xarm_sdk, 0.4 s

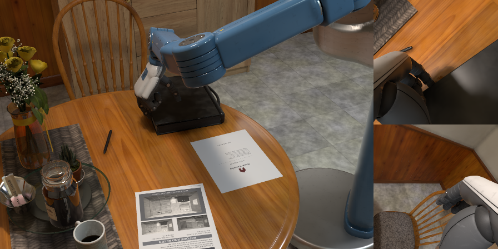R 861 -10 500, 0 0 -100, 100 0 0, 136, tips 21 -15 175, 30 148 177, 6 149 178, -18 150 173, -40 147 146. L 649 277 73, -35 -27 -90, -71 -55 44, 68, tips 22 -6 177, 21 -129 178, 9 -62 105, -14 -57 94, -30 -55 85. Camera -16 1580 1022, 33 -75 -58, -92 -39 -2
right.set_servo_cartesian([861.0, -9.5, 500.0, -179.9, 0.1, 90.0])
right.set_gripper_position(850)
right.move_thumb(21.2, -15.5, 175.3)
right.move_index(29.9, 148.4, 177.0)
right.move_middle(5.6, 149.2, 177.9)
right.move_ring(-17.8, 149.7, 172.7)
right.move_little(-39.9, 147.0, 145.9)
left.set_servo_cartesian([648.7, 277.0, 72.5, 153.9, -0.1, -52.4])
left.set_gripper_position(427)
left.move_thumb(21.5, -5.6, 176.8)
left.move_index(21.4, -128.7, 178.1)
left.move_middle(8.5, -62.0, 105.4)
left.move_ring(-14.0, -56.8, 93.6)
left.move_little(-30.5, -55.5, 85.0)

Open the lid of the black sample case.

left.set_servo_cartesian([637.7, 268.8, 114.9, 153.7, 0.0, -52.4])
left.set_gripper_position(421)
left.move_thumb(21.3, -5.7, 176.8)
left.move_index(21.5, -126.8, 178.2)
left.move_middle(8.5, -62.0, 104.8)
left.move_ring(-14.9, -57.0, 93.8)
left.move_little(-29.7, -54.9, 85.0)
